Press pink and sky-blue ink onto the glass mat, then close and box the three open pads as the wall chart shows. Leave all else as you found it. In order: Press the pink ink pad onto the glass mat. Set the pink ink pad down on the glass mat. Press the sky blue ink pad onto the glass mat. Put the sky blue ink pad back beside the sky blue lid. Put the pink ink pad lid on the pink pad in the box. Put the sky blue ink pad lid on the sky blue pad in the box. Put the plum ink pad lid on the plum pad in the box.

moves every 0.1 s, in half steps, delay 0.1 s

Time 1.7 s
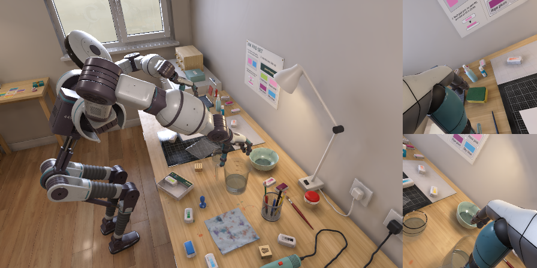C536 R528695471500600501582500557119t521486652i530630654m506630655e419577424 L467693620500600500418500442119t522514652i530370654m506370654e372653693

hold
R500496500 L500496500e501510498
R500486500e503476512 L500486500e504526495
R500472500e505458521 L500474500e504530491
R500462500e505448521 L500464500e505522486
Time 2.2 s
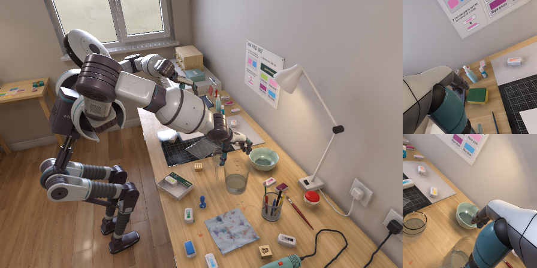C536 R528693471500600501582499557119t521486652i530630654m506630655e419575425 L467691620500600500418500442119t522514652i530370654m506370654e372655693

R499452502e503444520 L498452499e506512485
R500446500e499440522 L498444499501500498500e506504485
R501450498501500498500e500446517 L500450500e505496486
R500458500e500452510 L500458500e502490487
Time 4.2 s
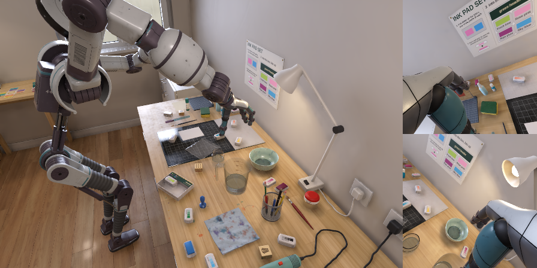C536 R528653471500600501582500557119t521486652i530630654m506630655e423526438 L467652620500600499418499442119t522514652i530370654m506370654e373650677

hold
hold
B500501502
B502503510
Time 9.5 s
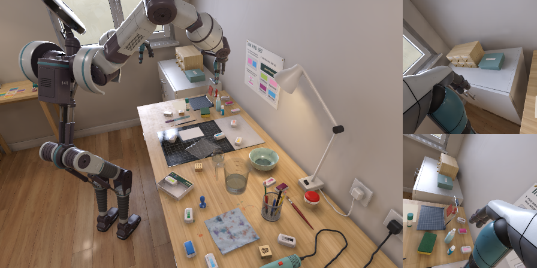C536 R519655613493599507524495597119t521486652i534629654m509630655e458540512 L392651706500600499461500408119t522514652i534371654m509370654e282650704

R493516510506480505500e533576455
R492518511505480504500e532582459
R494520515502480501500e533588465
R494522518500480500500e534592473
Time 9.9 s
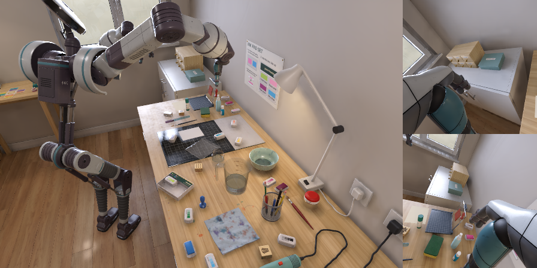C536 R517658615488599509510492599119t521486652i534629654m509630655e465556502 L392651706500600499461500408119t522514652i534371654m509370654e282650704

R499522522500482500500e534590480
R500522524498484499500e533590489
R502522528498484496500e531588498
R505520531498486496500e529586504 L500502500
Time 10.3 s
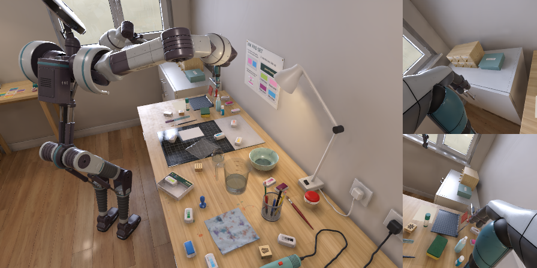C536 R516663620487599507496492600119t521486652i534629654m509630655e473576498 L392651706500600499461500408119t522514652i534371654m509370654e282650704

R505516534497488493500e527582510
R507516535496490492500e526576519
R507514535496492492500e524568525
R509510536496492492500e520560524
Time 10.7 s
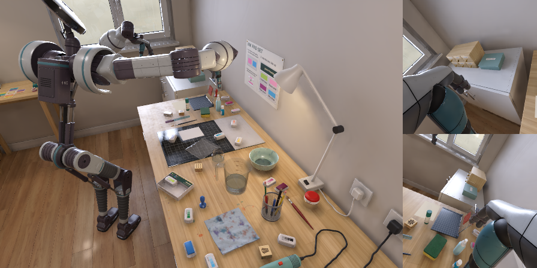C536 R517667626491600504486494599119t521486652i534629654m509630655e479594500 L392651706500600499461499408119t522514652i534371654m509370654e282650704

R507506535496494492500e517552524
R507506532497496493500e516546526
R509502529497496493500e512538524
R507500525497498493500e510530520
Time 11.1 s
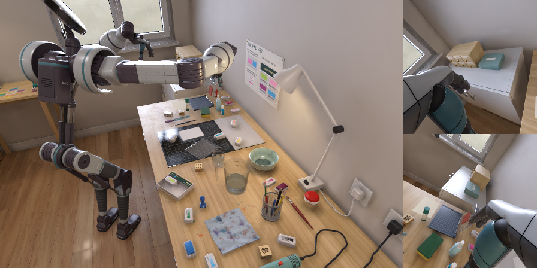C536 R519669634496600501482498598119t521486652i534629654m509630655e483606506 L392651706500600499461499408119t522514652i534371654m509370654e283651704

R503500520
R502500514500498497500
R503500507500498497500
hold
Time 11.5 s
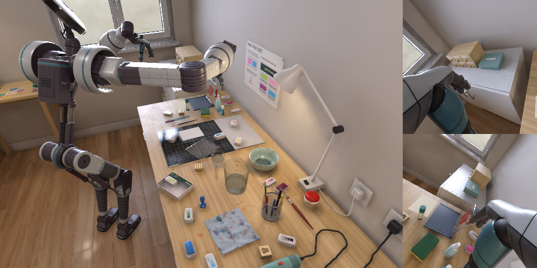C536 R520669638499600500480500598119t521486652i534629654m509630655e484611510 L392651706500600499461499408119t522514652i534371654m509370654e283650704

hold
hold
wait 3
R501500498
hold
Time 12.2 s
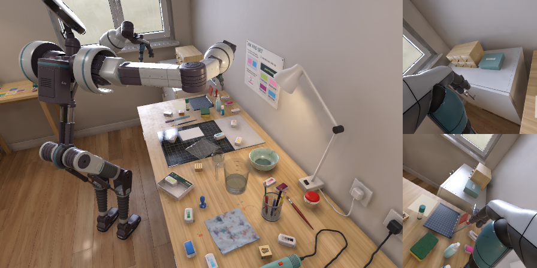C536 R520669638500600500480500598119t521486652i534629654m509630655e484611510 L392651706500600499461499408119t522514652i534371654m509370654e283651704

hold
hold
R510508520t500503501i500494501m500497500
R523516544500498500500t500506501i500490501m500493500
R536526566t500509501i500489500m500490500e521576577
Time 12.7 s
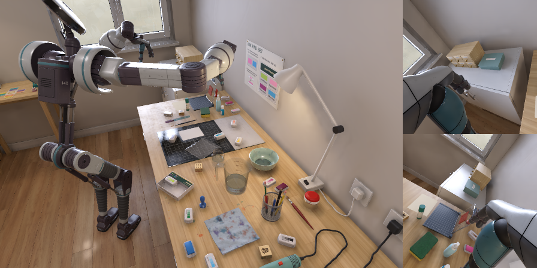C536 R521669640500600500480500598119t521487652i534628654m509630654e485613512 L392651705500600499461500408119t522514652i534371654m509370654e283650704

R546532580501496498500t500510501i500490500m500489500
R547534586501496498500t500511500i500490500m500489500
R546538583501496498500t500511500i500490500m500489500
R544544579t500510500i500489500m500489500
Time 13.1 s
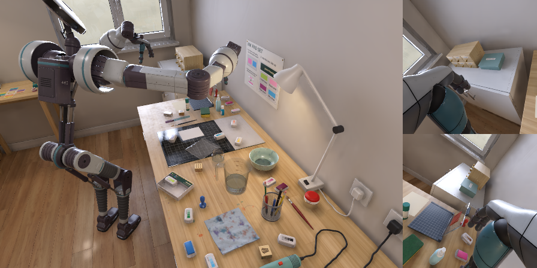C536 R530676655499600501477499597095t522499654i534613655m509616654e488630531 L392651706500600499461500408119t522514652i534371654m509370654e282650704

R541556574501498498500t500510500i500489500m500490500
R534570562501496498500t500511500i500489500m500490500
R531584547t500510500i500489500m500489500
R522594528502498497500t500509500i500495500m500489500
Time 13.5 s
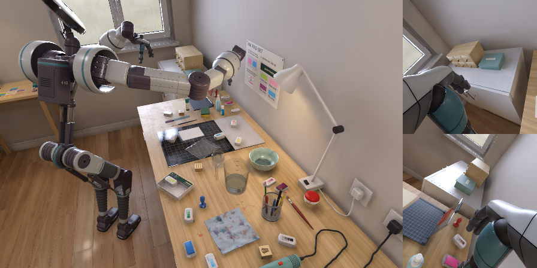C536 R537688671498600502474498597068t522512653i534599655m509603655e487642553 L392651706500600499461500408119t522514652i534371654m509370654e282650704

R514600515502496497500t500509500i500495500m500494500
R510602507t500508500i500496500m500495500
R508596506501498498500t500503500i500497500m500496500
R506576505501498498500t500499500m500499500
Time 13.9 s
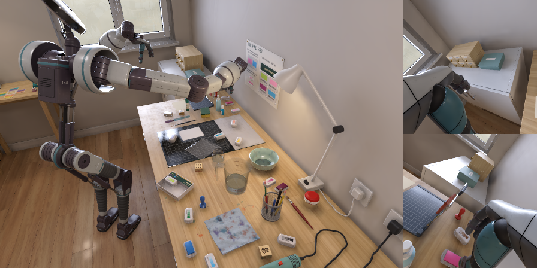C536 R541709676499600502472497596048t522524654i534591655m509593655e484650562 L392651706500600499461500408119t522514652i534371654m509370654e282650704

R505550504501498498500t500504499i500497499m500497499
R503524502t500501500i500499500m500499500
Rt500503500i500499500
Rt499500500i500502500
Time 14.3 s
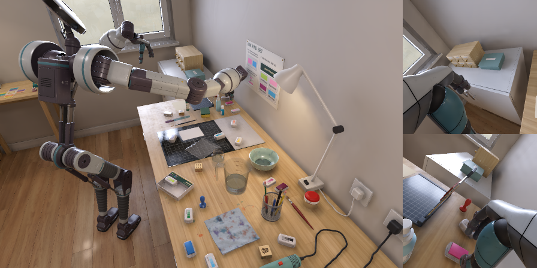C536 R542721677499600503471497596042t522526653i534588654m509589654e482655566 L392651706500600499461499408119t522514652i534371654m509370654e282650704

Rt499500500i500501500
R500502500t500499500
R498516496
R495530494
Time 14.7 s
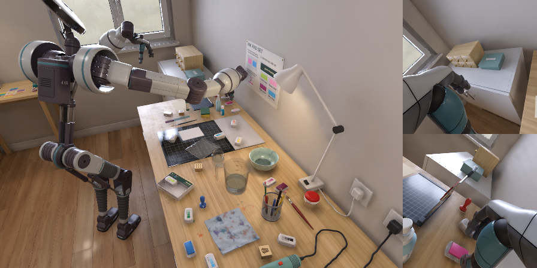C536 R542721676499600503471497596043t521526653i534590654m509590654e482655566 L392651706500600499461500408119t522514652i534371654m509370654e282650704

R495542494
R498544496
R500536500
R499526502
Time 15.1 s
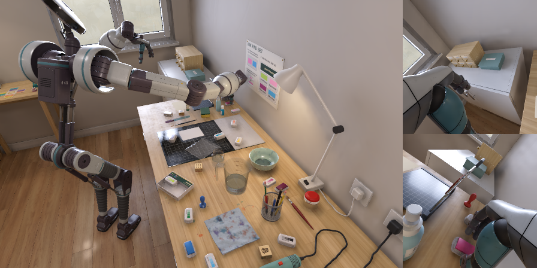C536 R541729675499600503471497596043t521526653i534590654m509590654e481658566 L392651706500600499461500408119t522514652i534371654m509370654e282650704

R500514500
hold
hold
R500502500
R500506500
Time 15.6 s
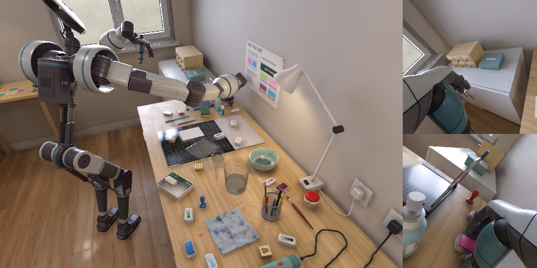C536 R541733675499600503471497596043t521526653i534590654m509590654e480659567 L392651706500600499461500408119t522514652i534371654m509370654e282650704

hold
Rt500501500
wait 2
R500498500t500504500i500497500m500497500
R500494500t500505500i500496500m500495500
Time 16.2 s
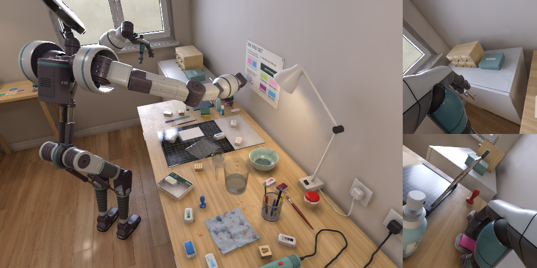C536 R541733675499600503471497596043t521526653i534590654m509589654e480659568 L392651706500600499461500408119t522514652i534371654m509370654e282650704

R500494500t500505500i500496500m500495500
Rt500504500i500496500m500495500
Rt500504500i500496500m500495500
Rt500504500i500496500m500495500
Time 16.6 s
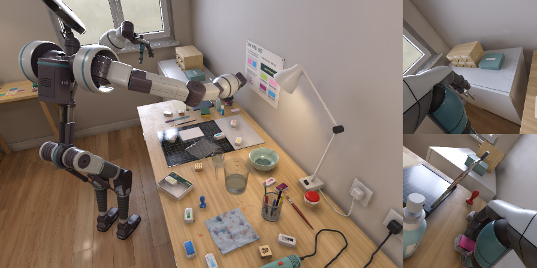C536 R541732675499600503471497596031t521532653i534584654m509583654e481659567 L392651706500600499461499408119t522514652i534371654m509370654e282650704

Rt500504500i500496500m500495500
Rt500499500i500496500m500498500
Ri500495500m500500499
Rt500501499i499500500m500499499
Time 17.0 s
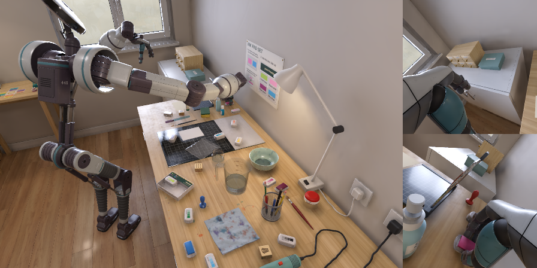C536 R541732675499600503471497596026t522533654i534580655m509580655e481659567 L392651706500600499461500408119t522514652i534371654m509370654e282650704

Rt500507499i499499499m500497499
Rt501512498i499497499m500495499
Rt501515497i500494499m500493498
Rt501513497
R500498500t501513497m500491497 L500500500498500499500t500499500i500504501m500502500
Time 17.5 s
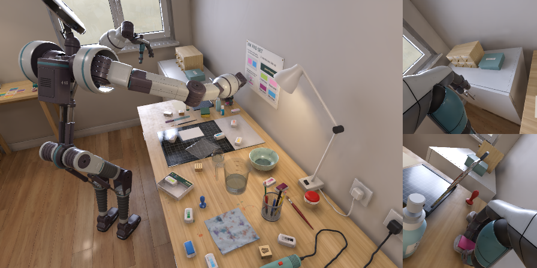C536 R541732675499600503471497596023t522535653i533579654m509580655e481659567 L392651706500600499461500408119t522514652i534371654m509370654e282650704

R500478500 L504498501494500495500t500495501i500508501m500505500e494500501
R498452499502500501500i499495498 L507496500490498490500t500492501i500510501m500508500e490496503
R499424494513498502500 L510492500483498486500t500490501i500510500m500510500e481490506
R497410490525494503500 L513490499477498481500t500490500i500509499m500511500e474490506
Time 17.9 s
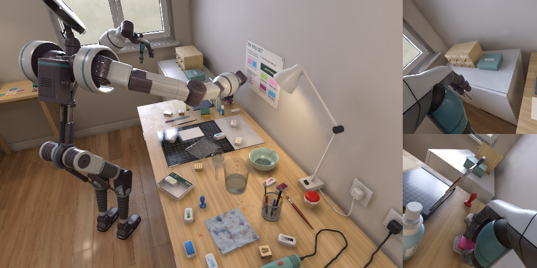C536 R541727675499600504471496596023t521535653i534578655m509580655e482657565 L393651706504600495462497408111t522509653i534379655m509375654e281650704

R499402484531492505500 L516486499476498478500t500495500i500503500m500505500e472492505
R497400483534492507500 L516488499476498478500t500495500i500502500m500505500e478508499
R496400485537494507500 L516490499475498477500i500502500m500501500e486526492
R491400489537496507500 L517492500474498479500t500490501i500506500m500504500
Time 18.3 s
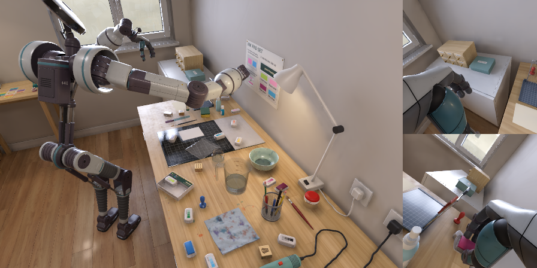C536 R540707673495597524467476591023t521535653i533578654m509580655e484654552 L397648705519596479462488408094t522500653i534386655m509384654e277649705

R475406490536494509500 L516492502475498480500t500498500i500501500m500502500
R457414494535492513500 L516492499475496480500i500499500
R438428500534490515500 L516494499475496480500
R424438502533488516500 L516494499475496480500
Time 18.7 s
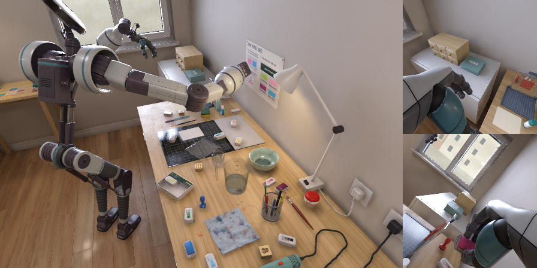C536 R535686672488587548466451581023t521535653i533578654m509580655e484653540 L401646704534586463461477411086t522495653i533389655m509387654e276656702

R414448507529488518500 L516494499474498479500
R410456509525488520500 L516494499472498480500
R407458509524490522500 L514496501474496481500
R407460509524492525500e478544476 L514496501474496481500
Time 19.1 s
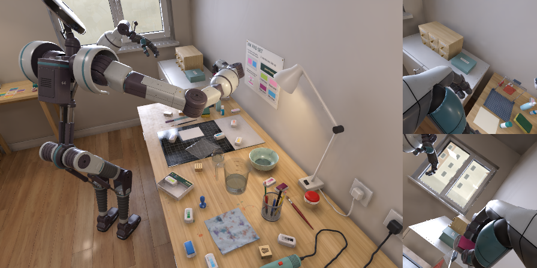C536 R517673673474574563468432566023t521535653i533578654m509580655e482656531 L405644703547571448458466416088t522496653i533388655m509387654e276665699

R407460509522494528500e474550481 L517496497473496483500
R407462509519494528500e472550485 L517496497473496483500
R407460509518496530500 L516494499473498483500
R406462511517496532500 L516498499473498483500
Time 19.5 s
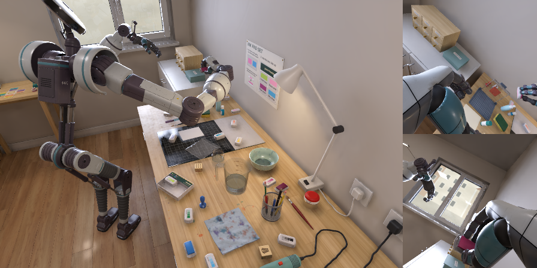C536 R497664675459558571479419554023t521535653i533578654m509580655e477664526 L409641702557553437455456422088t522496653i533388655m509387654e277673694

R406460511515498533500 L517496497473496483500
R407460509514498535500 L515496496472496485500
R407460509511498535500 L516496494472498485500
R407460509510498537500e461560499 L519496494473498483500
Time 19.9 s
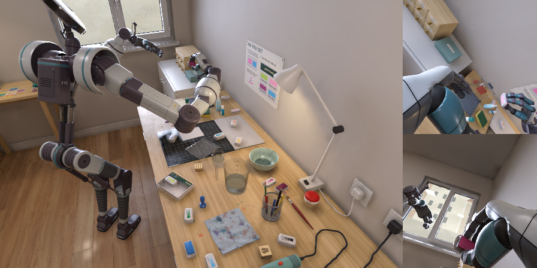C536 R476654677447539575499411546023t521535653i533578654m509580655e471674522 L412640702564532430451447431088t522496653i533388655m509387654e280681689

R407462509508498537500t502513497m499490496e459560502 L520498492473496483500
R409462511505498538500 L524498488472496485500
R411460510505498538500 L528494481473496486500
R414466510503496537500 L533496475476498485500e524532470
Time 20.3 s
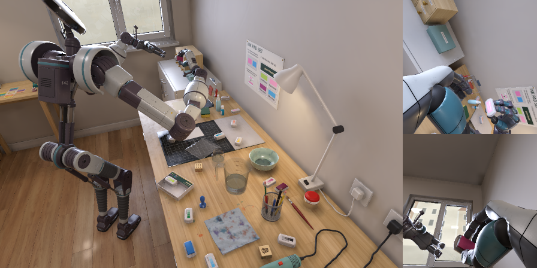C536 R456645679438520576523412542023t522535653i533578654m509579655e464685522 L417638700568509427445440442088t522496653i533388655m509387654e284689683

R414468517501496536500 L535498469485498489500e510512490
R415470525501496530500 L533498467e497492508
R436482530500498517500 L523496475e497488510
R462496529 L514500483
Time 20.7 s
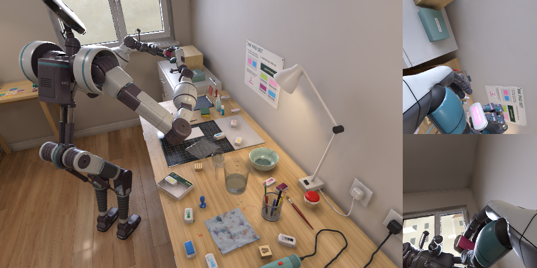C536 R437637682433503574543421543023t522535653i533578654m509579655e457693526 L425636694569496427441438448088t522496653i533388655m509387654e287692680

R486500517
L502500497
R501500498
hold
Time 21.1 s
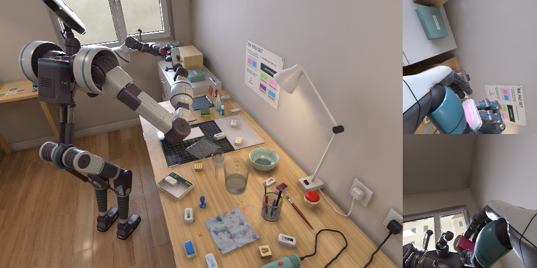C536 R432636686433502574545422543023t522535653i533578654m509579655e457695530 L427637692569496428441438448088t522496653i533388655m509387654e288691681

Lt500498500i500502500m500502500
L493498500504498505500t500495500i500505500m500505500
L488496499506494509500i500505500m500505500
Ri500496500 L491496499t500495500i500505500m500505500
